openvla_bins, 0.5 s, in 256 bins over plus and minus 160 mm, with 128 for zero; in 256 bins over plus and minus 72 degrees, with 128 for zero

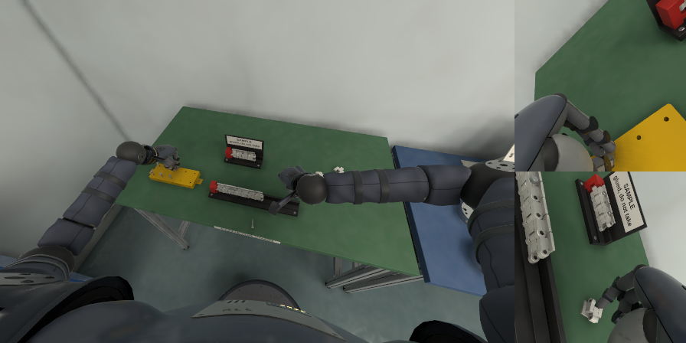R 119 63 665, 26 45 85, -47 -71 52, 29, tips 15 17 124, 15 77 126, 6 44 74, -10 40 66, -21 39 60. L -336 -20 768, -4 57 82, -24 79 -56, 0, tips 15 -37 124, 24 -51 126, 7 -54 125, -10 -40 61, -21 -39 56. Base. Head 7 54. Camera 651, 0 -59 -81

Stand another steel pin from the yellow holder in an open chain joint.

153 118 136 124 141 182 77 128 128 128 128 128 128 128 128 128 128 128 128 128 128 128 128 109 102 128 128 128 0 128 128 128 128 128 128 127 128 129 127 127 128 128 127 127 128 128 128 128 128
